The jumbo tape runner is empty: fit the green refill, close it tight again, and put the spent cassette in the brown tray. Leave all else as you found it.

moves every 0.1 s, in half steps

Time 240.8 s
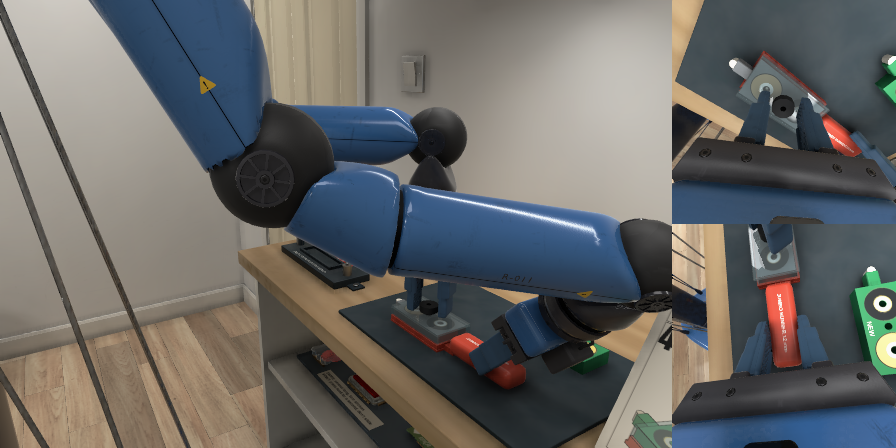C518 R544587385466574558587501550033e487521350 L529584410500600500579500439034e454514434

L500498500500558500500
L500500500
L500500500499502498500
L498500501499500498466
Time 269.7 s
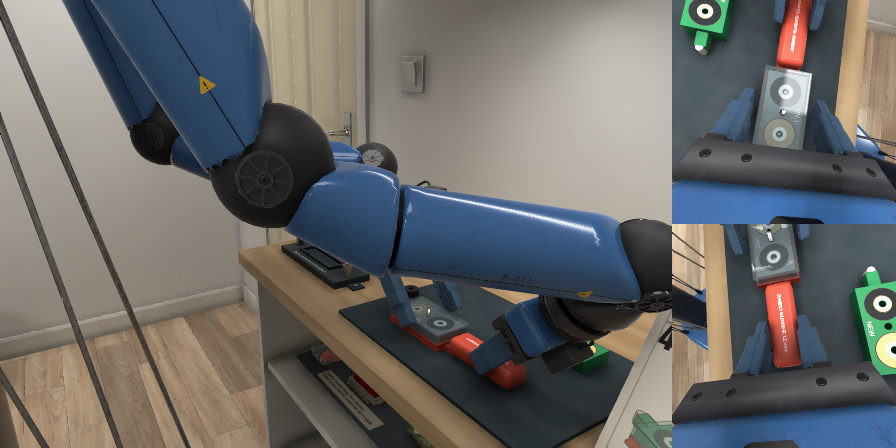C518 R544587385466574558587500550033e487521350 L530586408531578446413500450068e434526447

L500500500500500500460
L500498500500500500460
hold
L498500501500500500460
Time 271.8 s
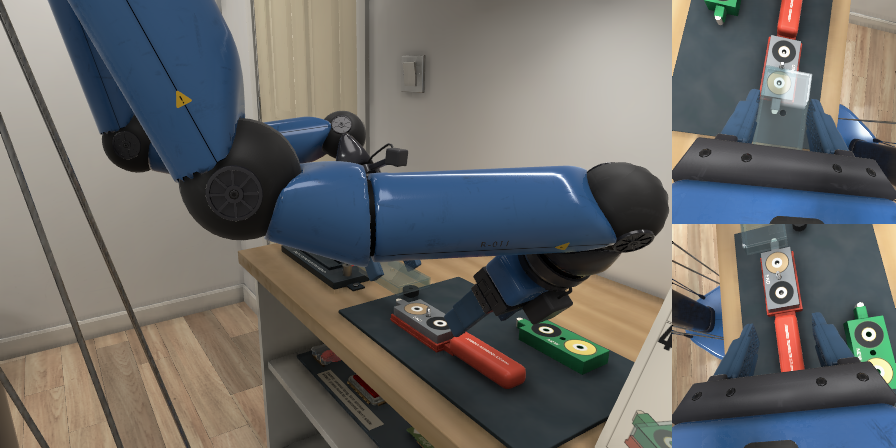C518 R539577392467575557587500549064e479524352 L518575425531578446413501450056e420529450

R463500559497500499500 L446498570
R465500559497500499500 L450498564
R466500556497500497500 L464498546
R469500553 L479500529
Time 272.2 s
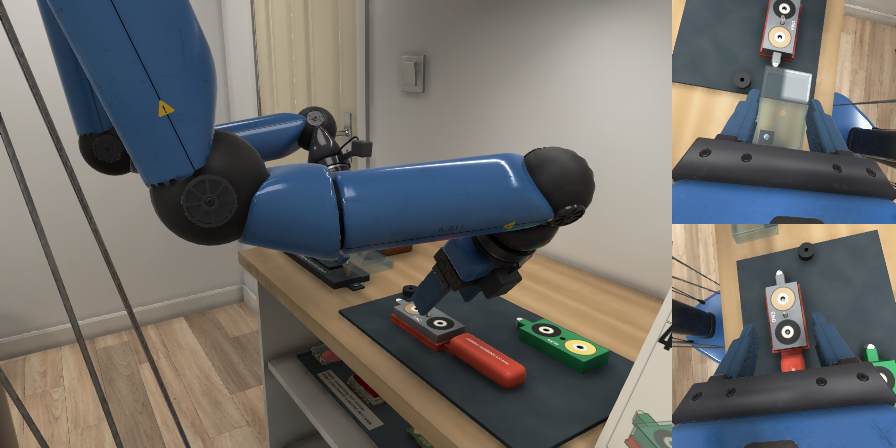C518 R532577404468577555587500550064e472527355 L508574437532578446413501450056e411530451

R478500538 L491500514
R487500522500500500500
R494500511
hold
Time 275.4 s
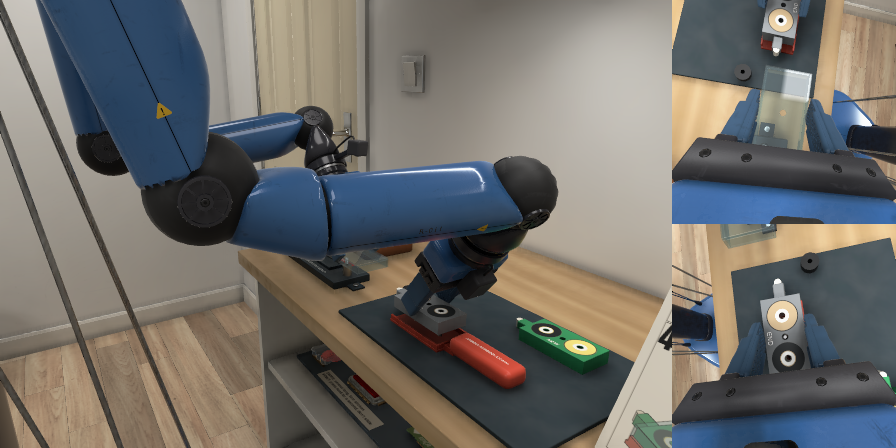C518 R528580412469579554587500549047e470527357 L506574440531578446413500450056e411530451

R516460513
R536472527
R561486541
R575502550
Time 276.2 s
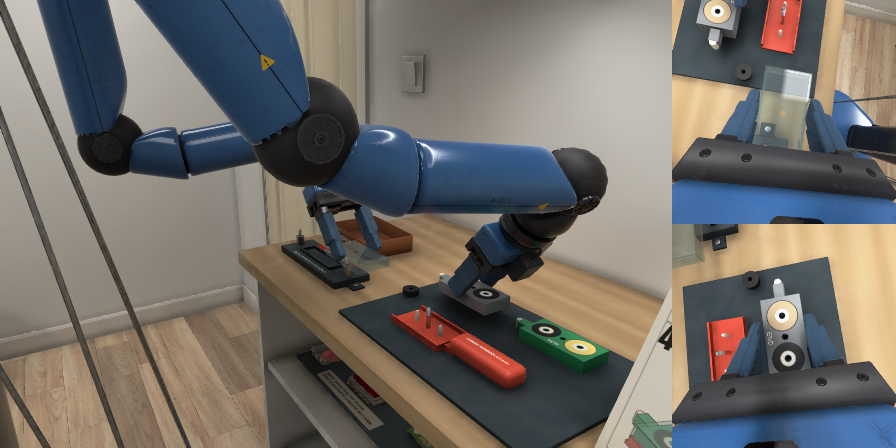C518 R547582424468578554587501550047e492517366 L507574440531578446413500450056e411530451

R497518499
hold
L500500500
hold
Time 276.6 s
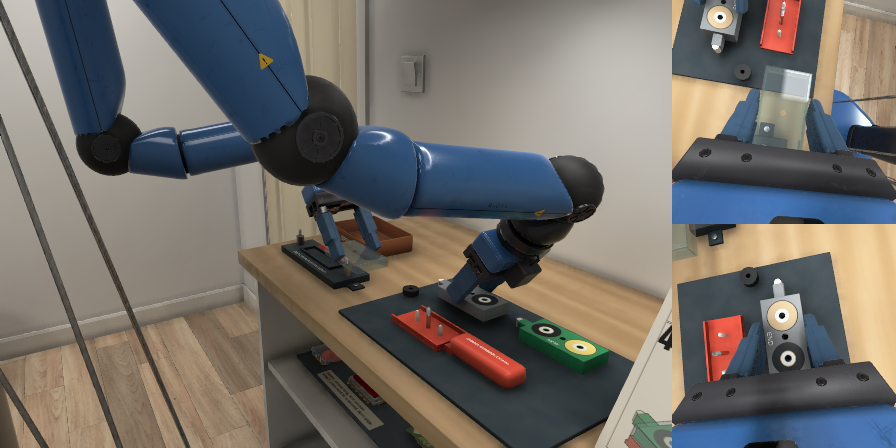C518 R546584424469579554587500550047e492516366 L506574440531578446413500450056e411530451

R500502500
R500506500
R500512500
R501514497
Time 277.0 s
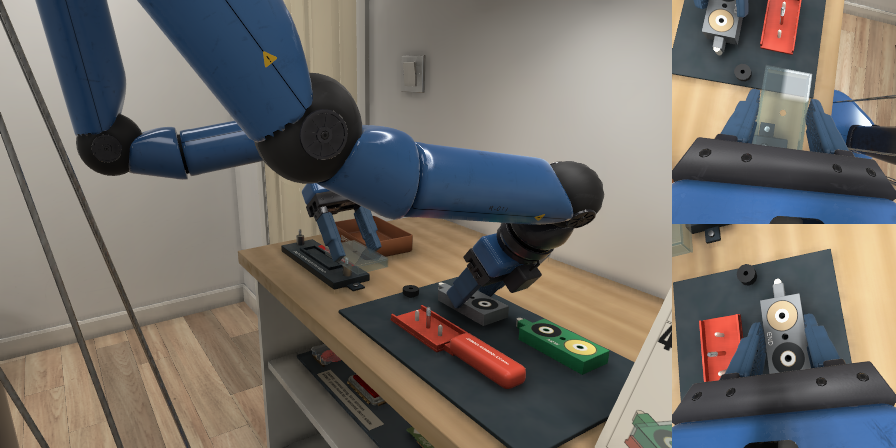C518 R546585424469579554587500550047e493516367 L506574440531578446413500450056e411530451

R499512498500500500517
R500506500
hold
hold
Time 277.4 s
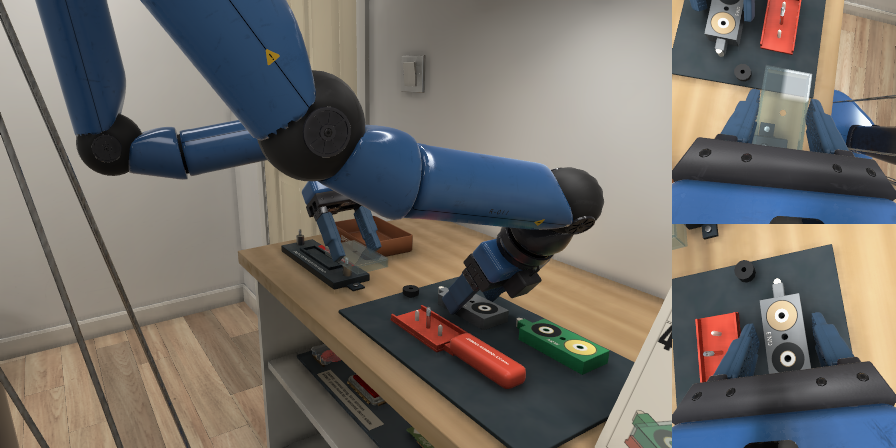C518 R546587424469578554587500550064e493515367 L506574440531578446413500450056e411530451

hold
hold
R500476500
R502456495497500499500
R518460476492500495500
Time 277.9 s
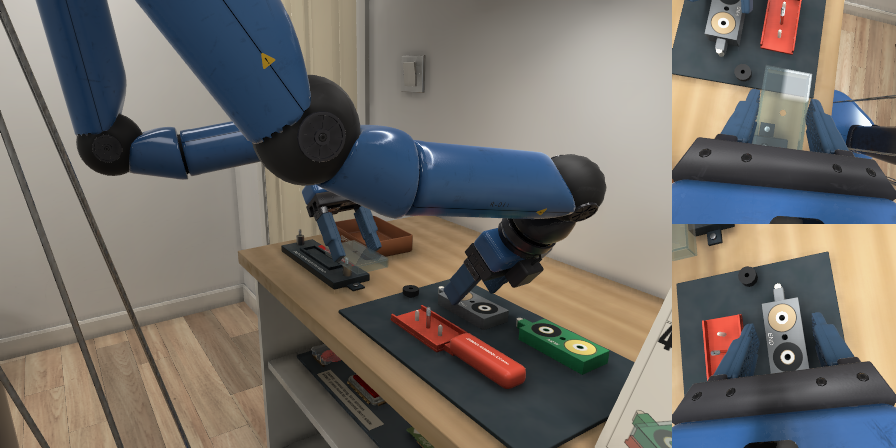C518 R547582424469579553587500550064e492517366 L506574440531578446413500450056e411530451

R536472454486500492500
R553484432480500488500
R565496419475500486500
R568502414473500485500
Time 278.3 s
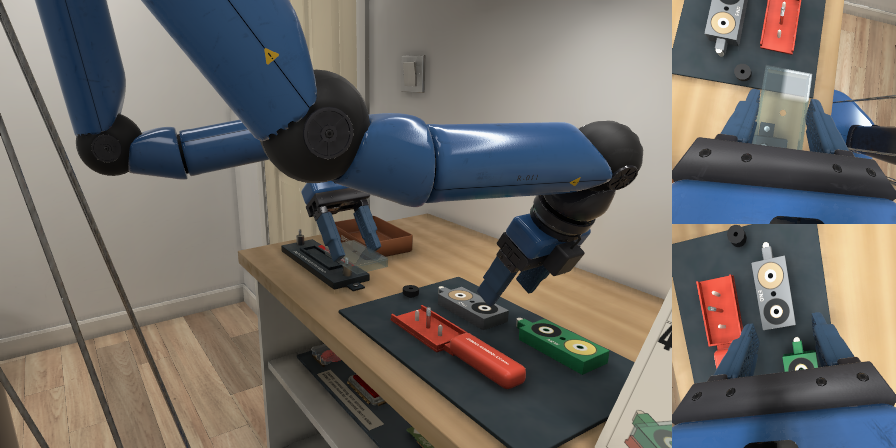C518 R556578412476587543587500549064e495515364 L506574440531578446413500450056e411530451

R563502420473500487500
R546502441481500490500
R529500463488500492500
R512500482
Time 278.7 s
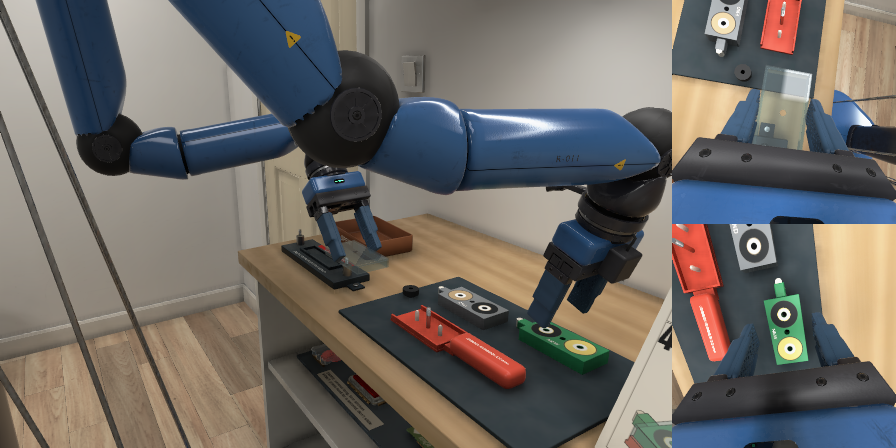C518 R568579396484595528587500549064e501511362 L506574440531578446413500450056e411530451

hold
R500500500
hold
R500504500498500501497
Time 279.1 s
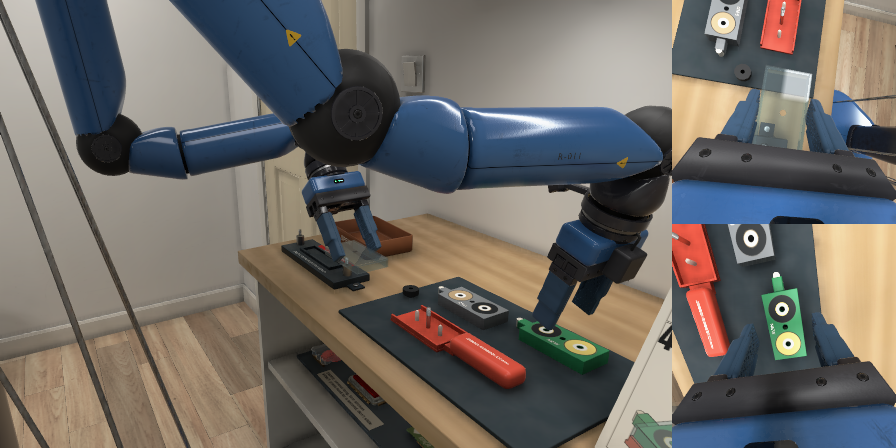C518 R569579396485595527587500549064e501511362 L506574440531578446413500450056e411530451

R498522501498498501497
R498542501
R497542499499500498500
R499528498
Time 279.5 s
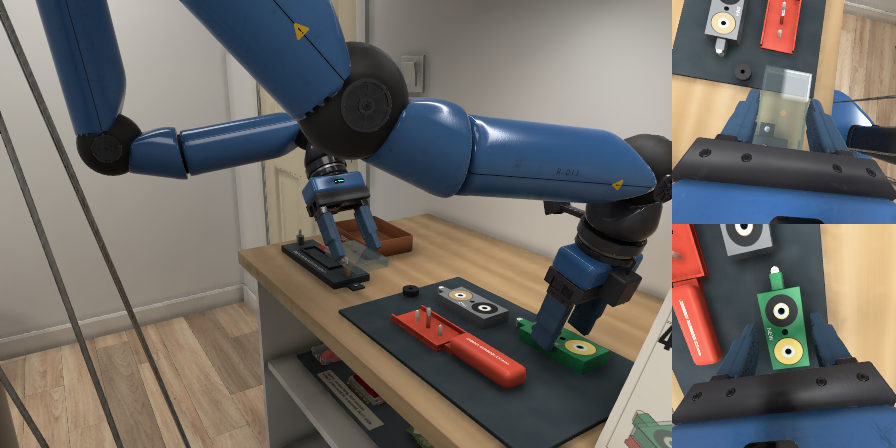C518 R569587396484595526587501550061e502510363 L506574440531578446413500450056e411530451

R500514500
hold
hold
R498500501500500500460
R498500501500500500460
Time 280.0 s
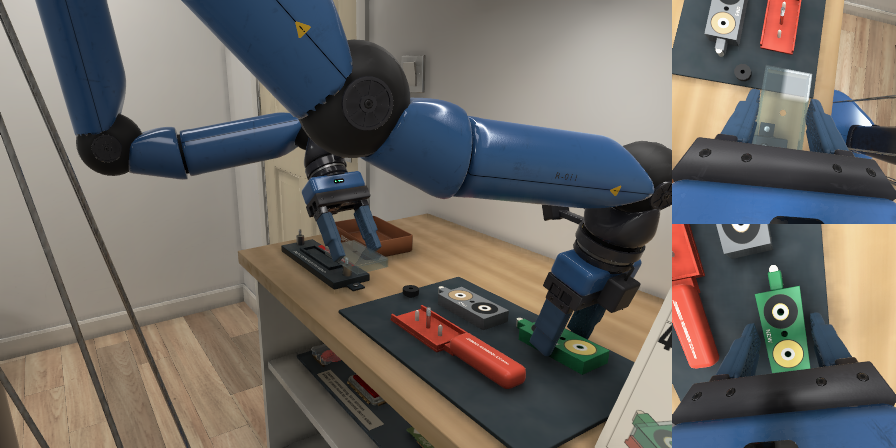C518 R569588396485595526587500550061e503510363 L506574440531578446413500450056e411530451

R500500500500500500460
R499498498500500500460
R499498498500500500490
R500500500500500500490
R500498500500500500490
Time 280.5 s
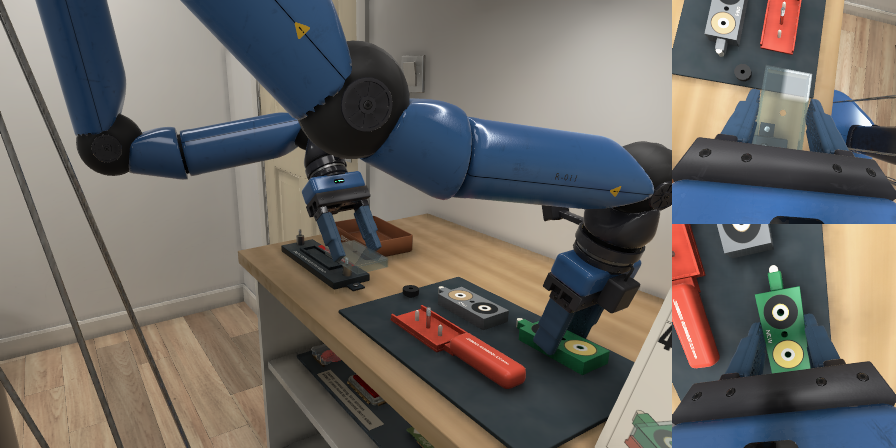C518 R569588396485595526587500550047e503510363 L506574440531578446413500450056e411530451

R500498500
hold
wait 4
R500480500
R498460501
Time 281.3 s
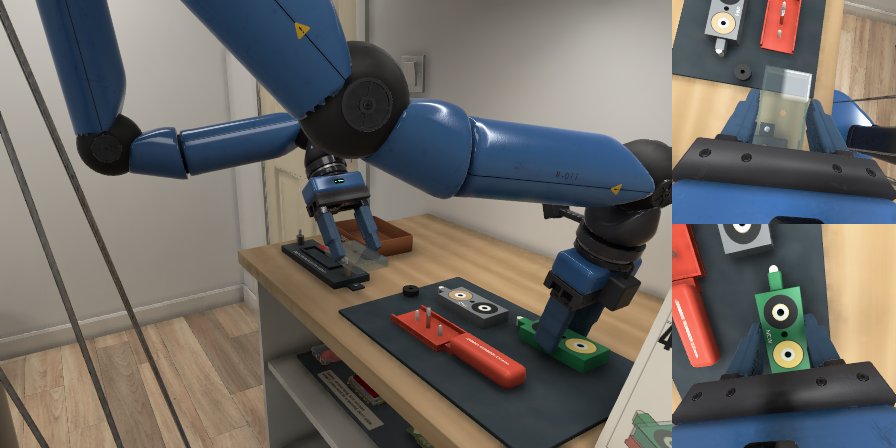C518 R569586396485595526587500550047e502510363 L506574440531578446413500450056e411530451

R487454505
R470458512
R448470520
R427484528
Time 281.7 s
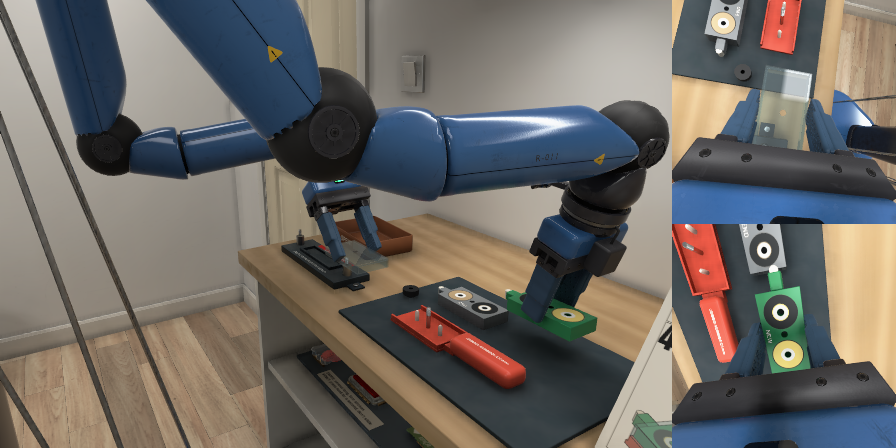C518 R562578398485595526587500550047e494516362 L506574440531578446413500450056e411530451

R413494531
R410496533
R410496533
R412496532
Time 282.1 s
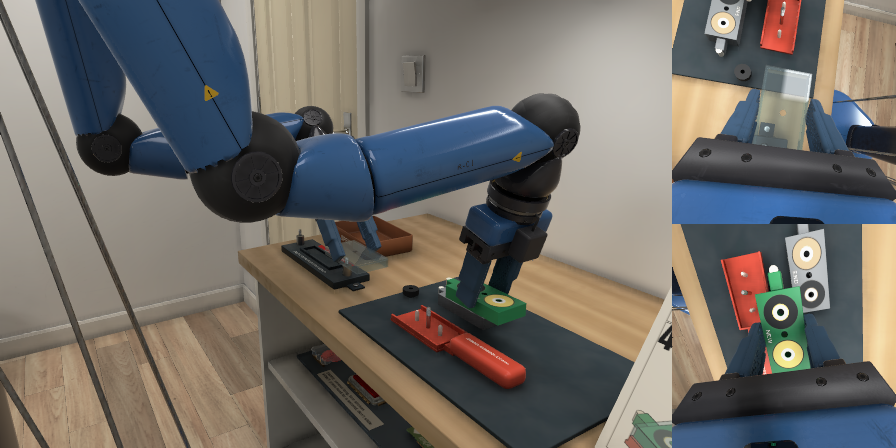C518 R543576406485596526587500550047e477524362 L506574440531578446413500450056e411530451

R419500529
R433506526
R461510515
R487514505
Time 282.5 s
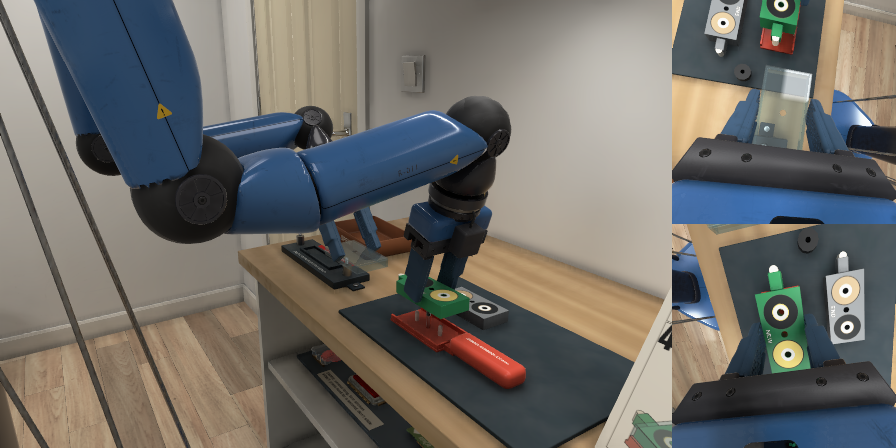C518 R529577411485595526587500550047e467528360 L506574440531578446413500450056e411530451

R500510500498500501500
hold
hold
hold
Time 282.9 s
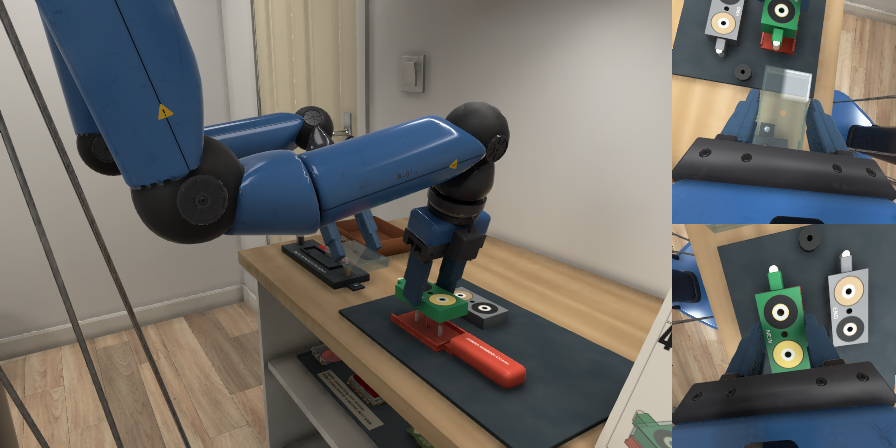C518 R529579411485596525587501550047e467527360 L506574440531578446413500450056e411530451

R497502499502500499500
R498506501
R500510500
R500514500
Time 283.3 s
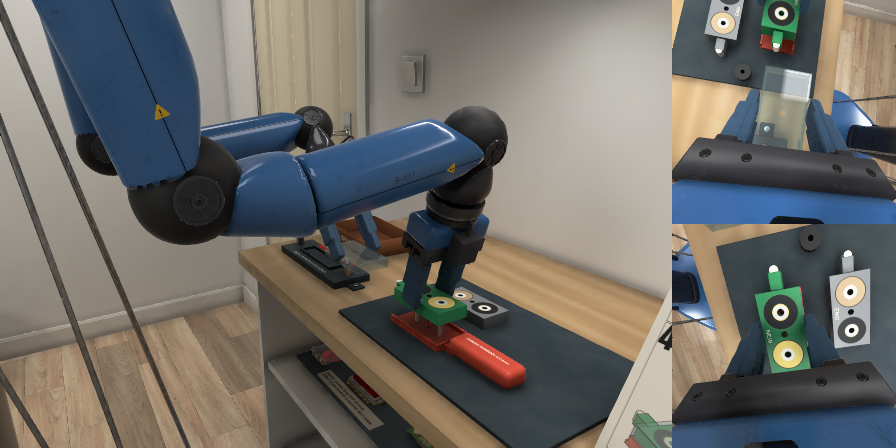C518 R529580411485595526587500550047e466528360 L506574440531578446413500450056e411530451

hold
R500502500502500499500
hold
hold
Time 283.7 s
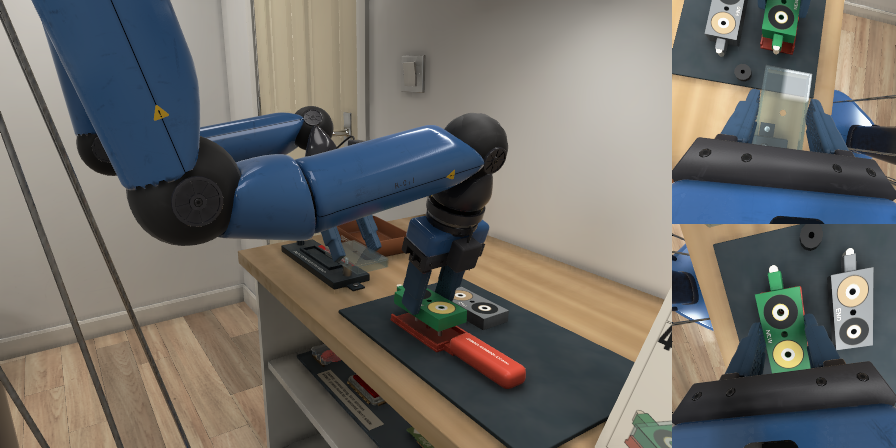C518 R529581411485595526587500550047e466528360 L506574440531578446413500450056e411530451

R500508500
R500518500
R500522500
R500520500
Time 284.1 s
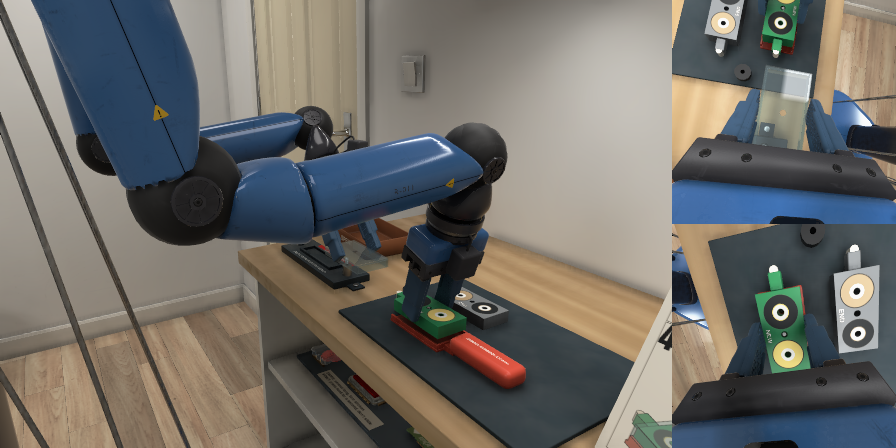C518 R529585411485595527587500550047e466528360 L506574440531578446413500450056e411530451

R498516501
R500512500
hold
hold
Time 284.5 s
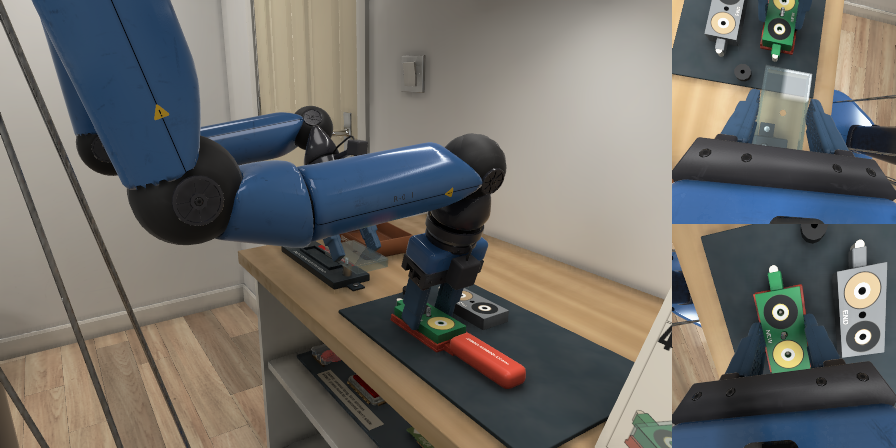C518 R529587411485595526587500550047e466528360 L506574440531578446413500450056e411530451

hold
R498502501500500500515
hold
hold
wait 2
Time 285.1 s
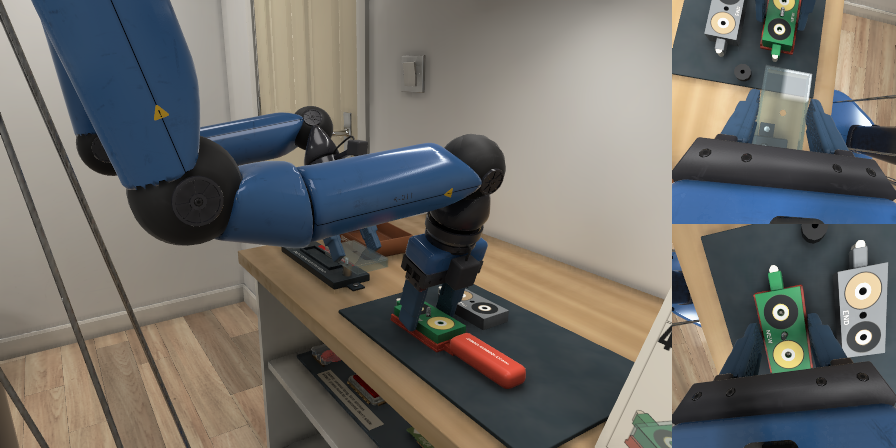C518 R529587411485595526587500550062e466528360 L506574440531578446413500450056e411530451

hold
hold
hold
R501474497
R504454494503500501500 L501500497
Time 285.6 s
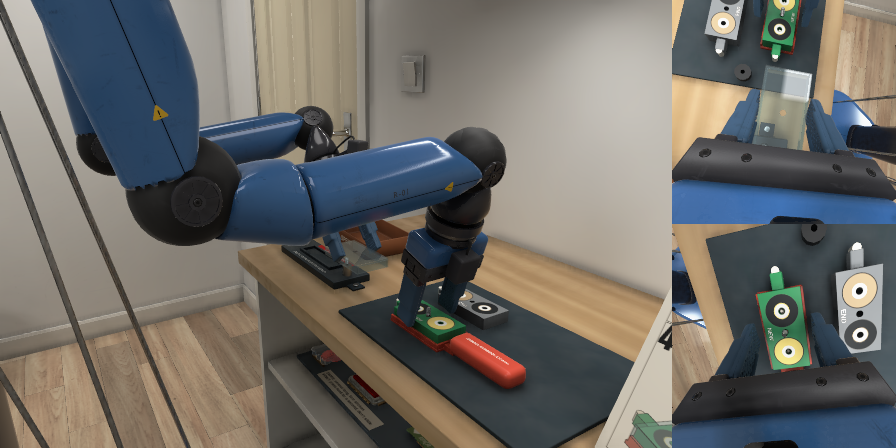C518 R529584411485595527587500550062e466528360 L506574440531578446413500450056e411530451

R514458475511500506500 L509500486
R526472456518500512500 L521500472
R536486437525500516500 L538500453
R542496426531500518500 L548502436
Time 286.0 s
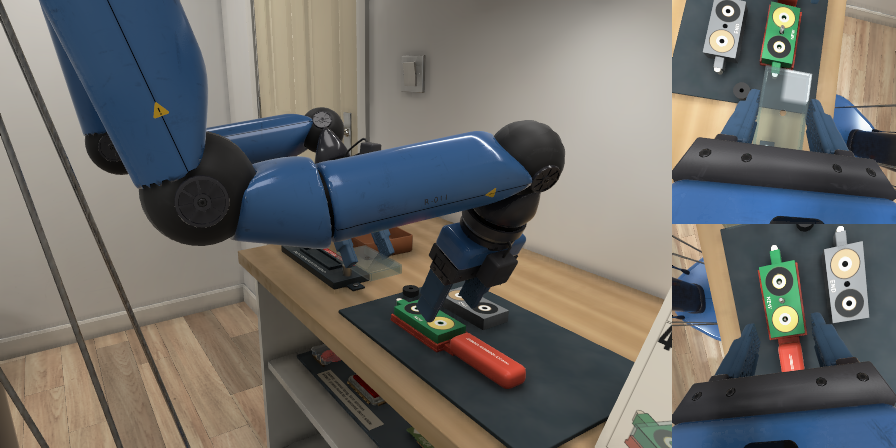C518 R535579400476588541587500550062e470527357 L512575432531578446413500450056e414530451

R545500423531500518500 L554500430
R541500428528500517500 L554500430
R529498448521500511500 L553500432
R517498468513500506500 L551500433
